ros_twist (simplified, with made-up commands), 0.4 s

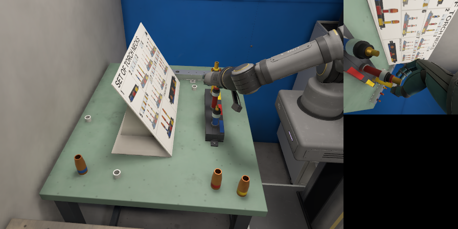R 419 -1 148, -28 -74 -61, 94 -35 0, 28, tips 12 19 105, 20 59 106, 5 59 105. Base. Camera 515 742 627, 6 -76 -64, -100 -7 0

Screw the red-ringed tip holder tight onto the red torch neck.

twist: {linear: {x: -0.001, y: 0.003, z: -0.004}, angular: {x: -0.65, y: 0.07, z: 0.82}}
gripper: {position: 0.027}
thumb: {thumb_x: 0.000, thumb_y: 0.003, thumb_z: 0.000}
index: {index_x: 0.000, index_y: 0.000, index_z: 0.000}
middle: {middle_x: 0.000, middle_y: 0.000, middle_z: 0.000}
cmd_vel: {linear: {x: 0.000, y: 0.000}, angular: {z: 0.000}}
